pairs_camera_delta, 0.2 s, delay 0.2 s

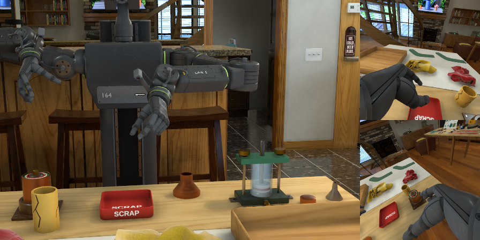R -384 -90 1311, 73 66 -17, -56 45 -69, 81, tips 13 -10 103, 18 89 104, 3 90 105, -11 90 102, -24 88 86. L -106 33 1163, -61 76 -22, -53 -18 83, 16, tips 13 -19 104, 12 -59 105, 6 -37 62, -9 -34 55, -18 -33 50. Base. Camera 447, -1 -98 -19

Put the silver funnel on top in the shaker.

R: position x=+0 y=+0 z=+0 rotation rx=+0.0 ry=+0.1 rz=+0.0 | L: position x=+142 y=-18 z=+14 rotation rx=-0.2 ry=-13.7 rz=-3.1 grip=-1 thumb thumb_x=+0 thumb_y=+1 thumb_z=+0 index index_x=+0 index_y=+0 index_z=+0 middle middle_x=+0 middle_y=+0 middle_z=+0 ring ring_x=+0 ring_y=+0 ring_z=+0 little little_x=+1 little_y=+0 little_z=-1 | base forward=+0 left=+0 turn_left=+0.0
